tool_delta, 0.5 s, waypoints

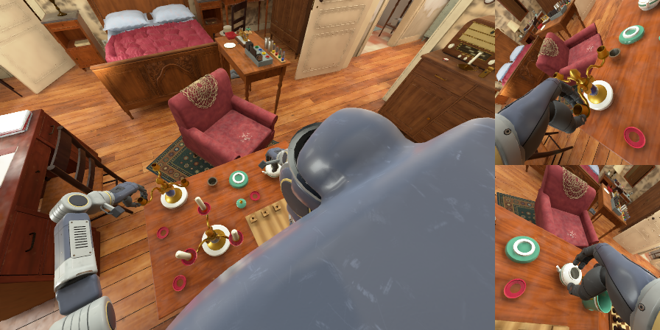R 116 668 423, 0 100 0, -25 0 97, 38, tips 15 20 124, 24 74 125, 6 73 125, -10 40 66, -21 39 59. L -447 665 250, 2 100 -2, -26 -1 -97, 18, tips 15 -28 124, 23 -61 125, 5 -60 125, -10 -43 56, -22 -42 51. Base. Head -45 57. Camera 871, 0 84 54, 100 0 0

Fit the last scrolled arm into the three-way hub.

R499500500500500501501t500500500i499501500m500500500r500500500l500500500 L501500512500500500485t504472490i498518493m500511495r500500500l500500500 B500500500
